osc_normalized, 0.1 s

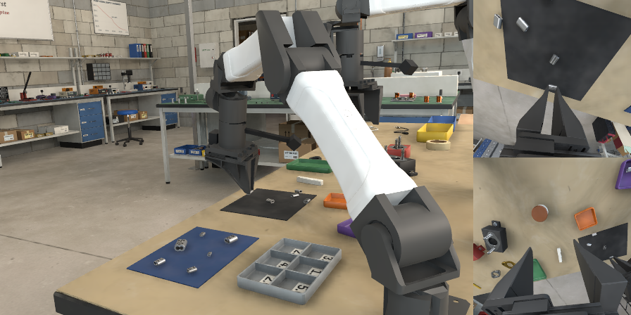R 299 -146 160, 0 -3 -100, 0 100 -3, 75. L 480 50 35, 18 -9 -98, -23 96 -13, 13. Camera -54 705 280, 64 -74 -21, -76 -65 -5

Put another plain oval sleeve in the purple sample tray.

[0.000, 0.000, 0.000, 0.000, 0.000, 0.000, -1.00, -0.048, 0.013, 0.052, 0.008, 0.020, 0.005, 0.78]
